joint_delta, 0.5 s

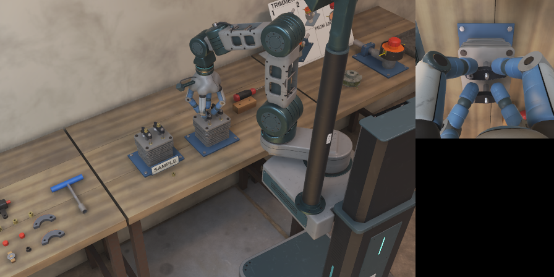R joints -47 21 -5 125 0 60 66, 425 245 972, 0 0 -100, 76 -65 0, 33, tips 0 -26 157, 26 0 158, 0 26 157, -26 0 157. Torso joints 568. Base. Camera -764 876 2018, 66 -35 -66, -49 -87 -2

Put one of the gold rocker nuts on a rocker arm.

R579480429511498562297495t500502501i497500500m500498500r502500500 B500500500
